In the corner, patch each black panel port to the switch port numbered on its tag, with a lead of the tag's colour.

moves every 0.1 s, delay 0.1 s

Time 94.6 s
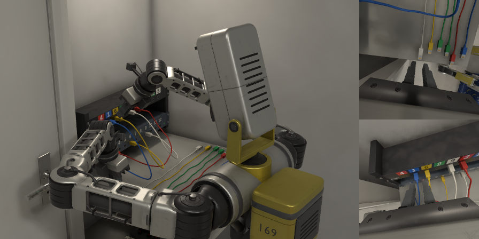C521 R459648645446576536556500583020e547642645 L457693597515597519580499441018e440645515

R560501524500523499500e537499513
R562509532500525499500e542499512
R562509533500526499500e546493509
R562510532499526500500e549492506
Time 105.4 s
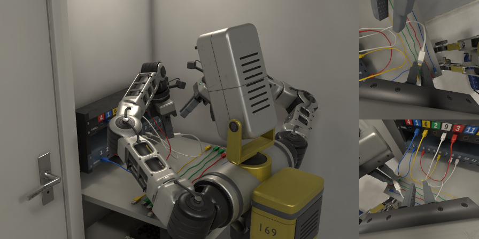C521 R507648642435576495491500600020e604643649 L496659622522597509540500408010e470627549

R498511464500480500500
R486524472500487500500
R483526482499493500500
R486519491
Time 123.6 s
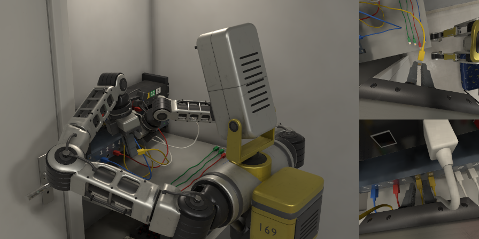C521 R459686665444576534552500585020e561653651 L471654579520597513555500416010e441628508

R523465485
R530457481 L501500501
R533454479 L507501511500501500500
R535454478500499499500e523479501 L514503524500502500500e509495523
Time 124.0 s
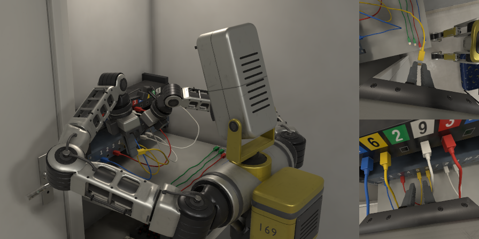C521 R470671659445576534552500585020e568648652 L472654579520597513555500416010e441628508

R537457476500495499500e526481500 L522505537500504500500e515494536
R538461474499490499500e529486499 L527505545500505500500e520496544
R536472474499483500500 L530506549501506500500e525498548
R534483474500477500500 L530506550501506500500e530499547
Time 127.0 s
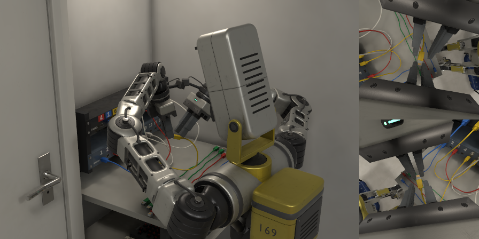C521 R503658625441577474460500592024e600647651 L496659622523597509540500408010e469626549

hold
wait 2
R500501501498500505500
R499502501496500512500
R499503501493500517500
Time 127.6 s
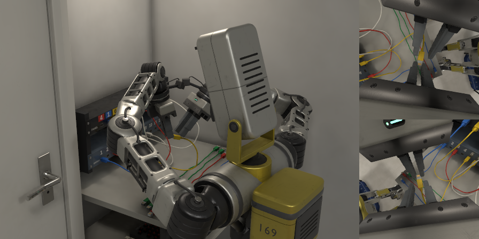C521 R503658625439575473460500592024e601648650 L496659622522597509540500408010e469626549

R499504500492500518500
R497505499494500514500
R494505498497500508476
R495504498
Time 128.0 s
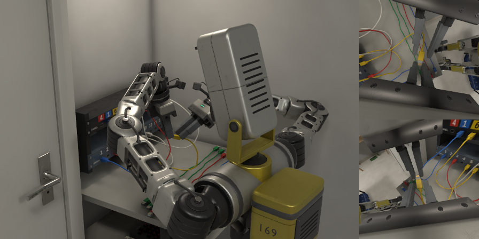C521 R503659625425557467460500592024e613650645 L496659622522597509540500408010e469626549

hold
hold
hold
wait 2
L502499501500500499510
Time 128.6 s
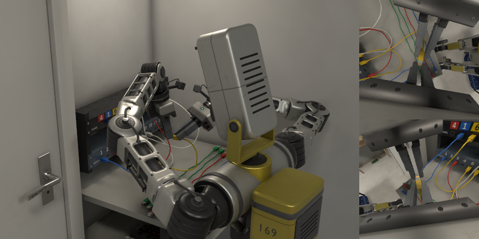C521 R502660624422553466460500592013e614651645 L496659622522597509540500408010e469626549

L502499501500500499508
hold
hold
L493500497
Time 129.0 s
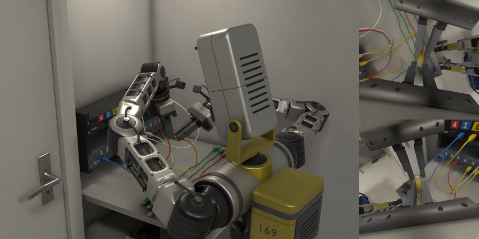C521 R501660624423554466460500592013e613651645 L496659622522597509540499408018e470626549

L482501492
R502494504500501500500 L473510484501495500500
R506485511500503499500 L472526476500486500500
R507482523501508497500 L474539470500480500500e457517463
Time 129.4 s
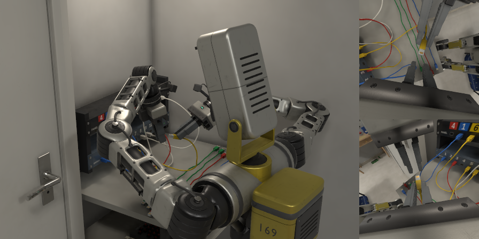C521 R502659626422554467461500592013e614651645 L488662617522597511545500411018e464628545

R504487536502517495500 L478546469500478500500e461518459
R500491545502523493500 L480547469500477500500e468518461
R499493549501525492500 L481547469500476500500e474520464
R499493550501525492500 L483541473500479500500e480517468
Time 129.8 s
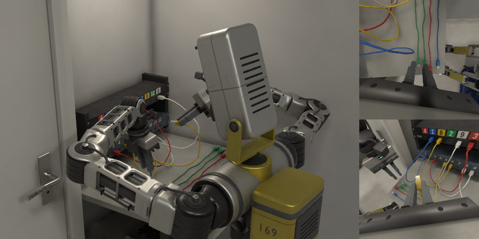C521 R503654639421559485481500598013e613649645 L480679606517597517569500427018e447635529

R499493549500525492500 L487532479499484499500e487512476
R499493549499526492500 L492520487499490500500
R499493549499526492500e474492509
R496495549498524492500e471490509 L500502499500499500500
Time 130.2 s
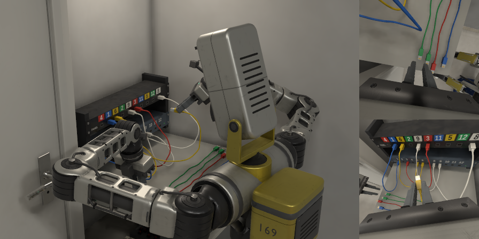C521 R503651660428568513518501598013e605648649 L474693596513597521585500447018e441641518

R491499550498523493500e467489508
R482505546498518494500 L500500500
R473511537499511497500
R467515529500505499500
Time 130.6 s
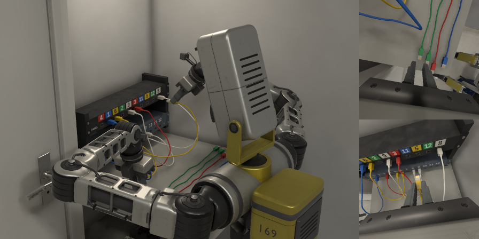C521 R497650682444577532550500587013e592644652 L474693596513597521585500447018e441642517

R466517524
R469513519
R476508513
R485504508
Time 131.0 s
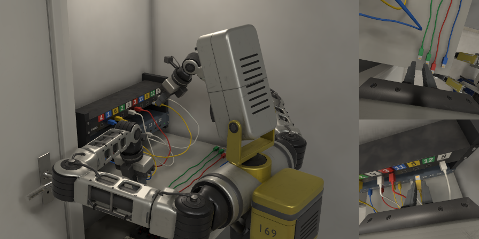C521 R484656692446577534553500585013e577644653 L474693596513597521585500447018e441641518

hold
hold
hold
hold
R498500501
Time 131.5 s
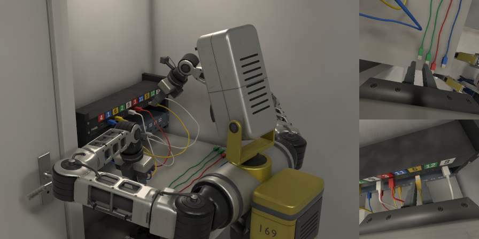C521 R481657693445577534552500585013e574644653 L474693596513597521585500447018e441641518

R496500503500500501500
R494500503
R494501504501500501500
R494501504
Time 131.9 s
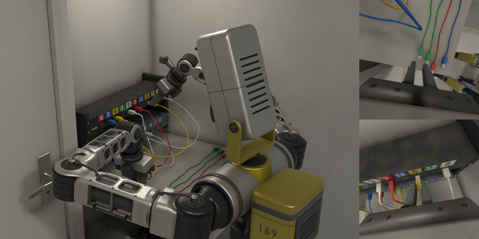C521 R480657694445576534552500585013e572644653 L474693596513597521585500447018e441641518

R494500504
R495500503
R495500503
R495500503
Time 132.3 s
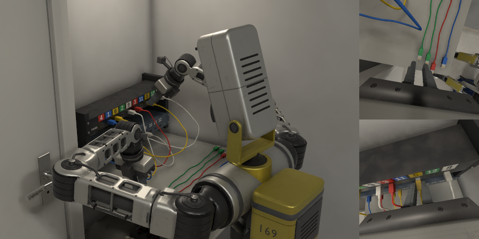C521 R478657695445576534552500585013e570644652 L474693596513597521585500447018e441641518

R494500504
R494500504
R494500504
R494500504
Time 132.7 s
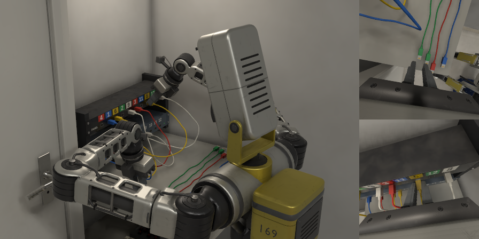C521 R477657696445576534552500585013e568644652 L475693596513597521585500447018e441641518

R494500504
R493500504
R493500505
R492500505
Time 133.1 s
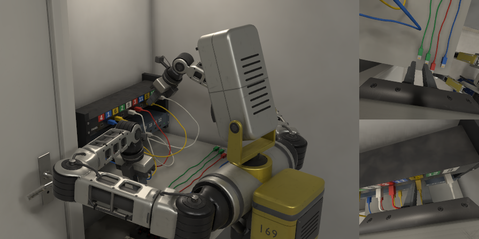C521 R477657696446577533552500585013e567643652 L475693596513597521585500447018e441641518

hold
hold
R491500506
hold
R496500503
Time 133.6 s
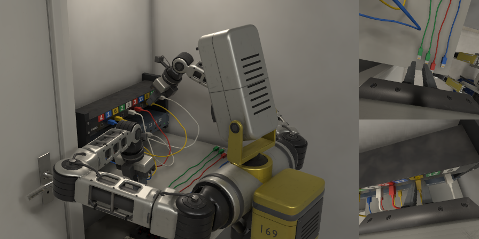C521 R477657696446577533552500585013e567643652 L475693596512597521585500447018e441641518

R500500500502500503510
R501500499501500502507
hold
hold
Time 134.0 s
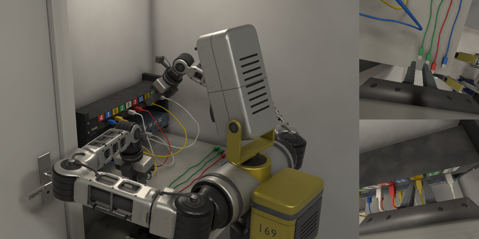C521 R477657696445576534552500585022e568644652 L474693596513597521585500447018e441641517

R502499500
R509490495
R518480489
R531473485500505499500
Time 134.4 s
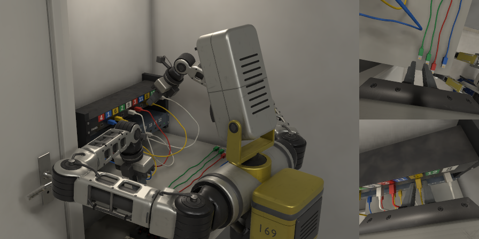C521 R478657695445576534552500585020e570644652 L474693596513597521585500447018e441641518

R541474484499511499500e531489500
R545487488499518499500
R545502494499524499500
R543510498500527499500
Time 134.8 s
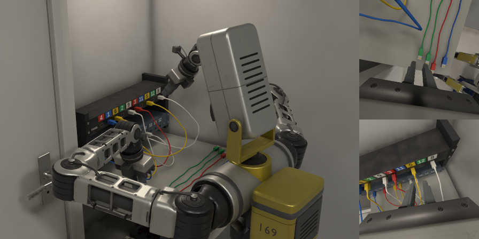C521 R492646690449576540561500579020e582640653 L474693596513597521585500447018e441641518

R542511499500528500500
R542511499500528500500
R541512499499528500500
R538515500499528500500
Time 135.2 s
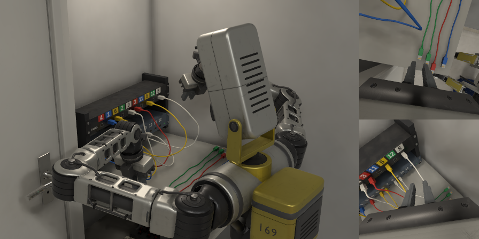C521 R510650689468576556587500549020e592642652 L474693596513597521585500447018e441641518

R535520502500527499500
R530529504500527499500
R524536506500528500500
R518545509499528500500e497508501
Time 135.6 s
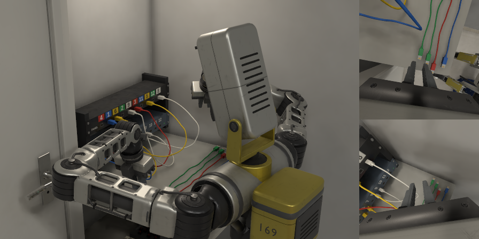C521 R526657689493576564599500511020e596645651 L474693596513597521585500447018e441641518

R514552511499527500500
R510555513500527500500
R508556512500526500500
R506546510500521500500
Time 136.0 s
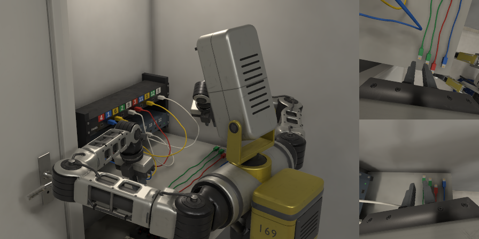C521 R534680694522577560594500466020e592650652 L474693596513597521585500447018e441641517

R505533507500515500500
R502517503500508500500
hold
hold
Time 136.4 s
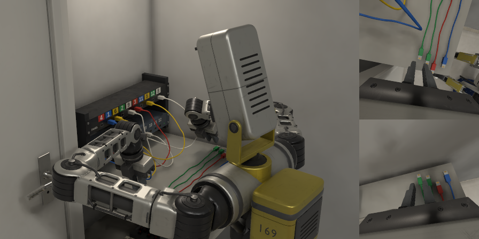C521 R536695697536577553583500444020e587655653 L474693596513597521585500447018e441641518

hold
hold
R504512506500498501500 L501510501
R508524510501496501500 L502520502
R508526511501496500500 L503525503
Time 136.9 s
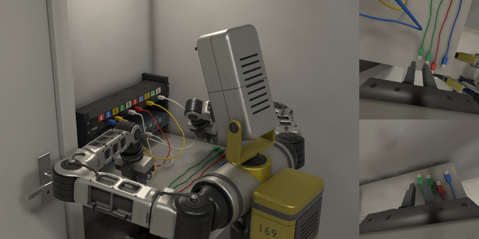C521 R536696698535577554584500445020e588655653 L474695596513597521585500447018e441642518

R505519507 L503524503500499500500
R503510504 L502520502
L501513501
L500506500
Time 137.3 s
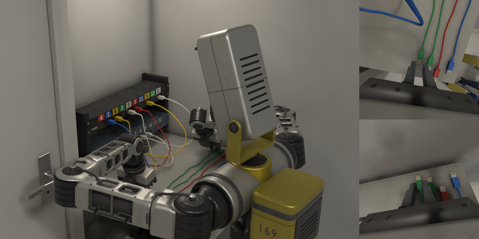C521 R539705702533576555586501448020e590658652 L476704597513597521585500448018e441647519

hold
hold
R500500500500500500480 L500500500500500500482
hold
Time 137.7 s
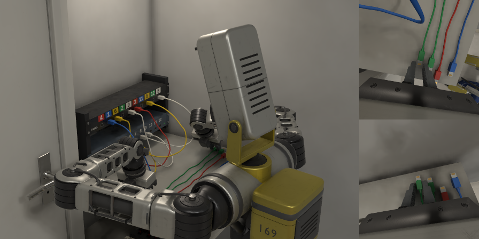C521 R539705702533576555586501448020e590658652 L476706597513597521585500448018e441648519

hold
hold
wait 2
R501485498500499500500e503492500 L503485499e500490499
R503468495500497500500e508487499 L505468499e502480501
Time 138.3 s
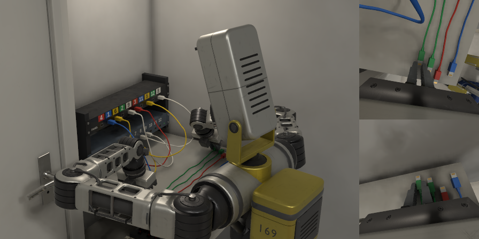C521 R539705702533576556586501448013e590658652 L476706597513597521585500448010e441648519

R502454491500490500500e516484498 L505451498500502500500e502474499
R498450487499482500500 L504444497500504500500e503473498
R485455477499476500500 L498448491500506500500
R472465466500473500500 L493459483500507500500
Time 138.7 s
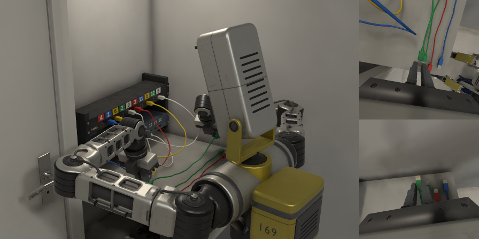C521 R539688698524577559592501462013e596652651 L478688597513597520584500446010e442638519

R462475456501472499500 L488471477500507499500
R457481451500473500500 L487478474499508500500
R455484450500473500500 L486482473499508500500
R455485450499473500500e478493504 L486482473500508500500
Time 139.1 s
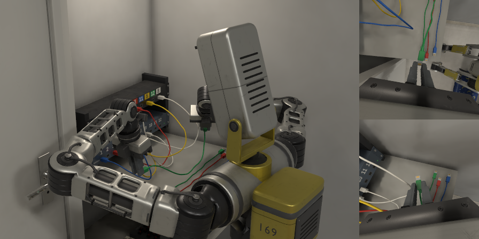C521 R525676680499576565600500501013e596649652 L473674588515597519578500437010e440634511

R454485449499472500500e474489503 L486482472500508500500
R454484449500472500500 L486481472500509500500e498493475
R454484449500472500500 L485481472499509500500e498494475
R454483449499472500500 L485481472499508500500
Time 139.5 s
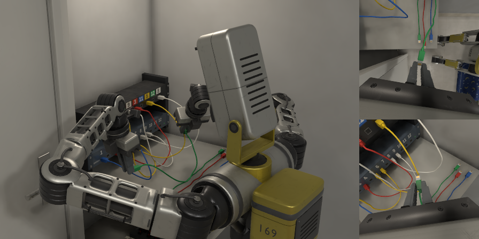C521 R506669658474576559591500541013e585645653 L468666576518597517569500428010e439632500

R454485449499472500500 L486482472500508500500
R454487452500473501500 L486482473500508500500
R452497463500476501500 L488484476500507500500
R451509476500481500500 L490487482500506500500
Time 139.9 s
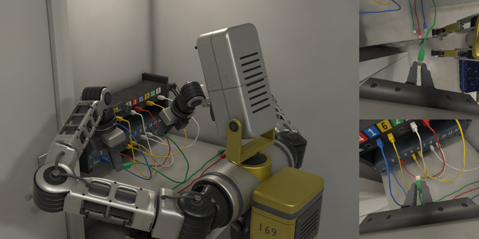C521 R489663639455577545571500570013e569642652 L462659565519597515561500421010e438632490

R457522495500489500500 L494492489
R464530509500495501500 L497497495499501500500
R469533517 L500499499
R471533519e489514497
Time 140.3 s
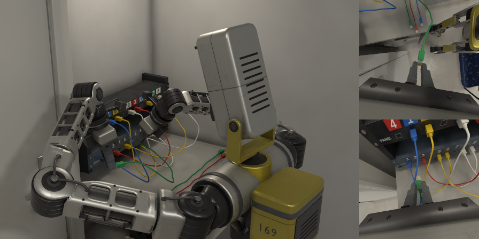C521 R470668631446577534553500585013e558646650 L459654558520597514555500417010e439631486

R472533520e488511496
R474531520e487514495
R477522518e488512495
R482513514e488505495
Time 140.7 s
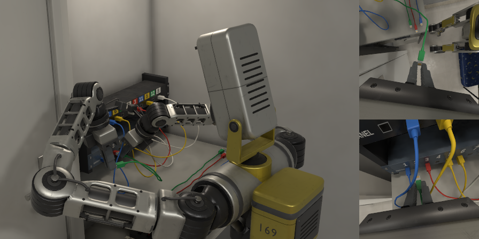C521 R456683639445577533552500586013e552652648 L459654558520597513555499417010e439631487

R490505509
hold
hold
hold
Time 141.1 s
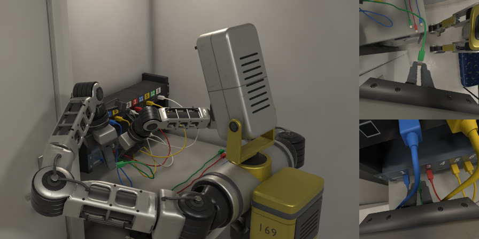C521 R450687643445576533552500585013e549654647 L459654558520597513555499417010e439631487

hold
hold
hold
R500501500
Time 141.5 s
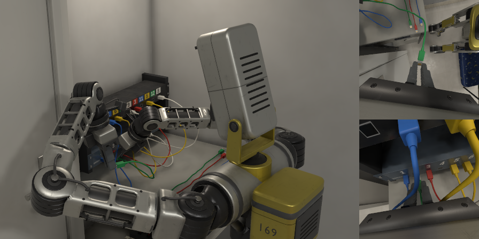C521 R451686643445576533552500585013e549654647 L459654558520597513555499417010e439631487

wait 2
R500500500
hold
R497501501
R494501503
R492501505
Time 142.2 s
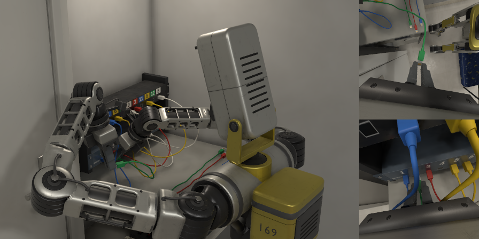C521 R451687643445576533552500585013e549654646 L459654558520597513555499417010e439631487

R492501505501500501500
R493500505
R494501504500500500500
R494500504
